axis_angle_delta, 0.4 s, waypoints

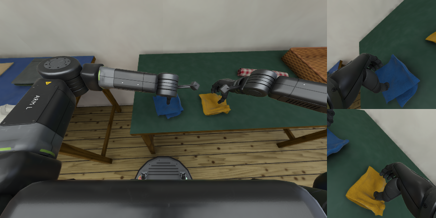R 457 -284 876, 0 -1 -100, 98 18 0, 54, tips 15 12 125, 21 82 125, 4 81 125, -12 82 122, -27 83 110. L 452 -23 875, 0 0 -100, -100 -6 0, 54, tips 15 -12 124, 21 -82 125, 4 -82 125, -12 -82 122, -28 -84 109. Base. Head 0 54. Camera 98 -2 1333, 52 0 -85, 0 -100 0

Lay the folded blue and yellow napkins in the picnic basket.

right position: 0.2 -1.1 -0.1; rotation: 0.00 0.02 -1.00 7.4; gripper: 5.4; thumb: 0.0 0.0 0.0; middle: 0.0 0.0 0.0; ring: -0.1 -0.1 0.0; little: 0.0 0.0 0.0
left position: -0.4 0.1 0.0; rotation: 0.00 0.01 1.00 7.4; gripper: 5.4; thumb: 0.0 0.1 0.0; index: 0.0 0.0 0.0; middle: 0.0 0.0 0.0; ring: 0.0 0.0 0.0; little: 0.0 0.0 0.0
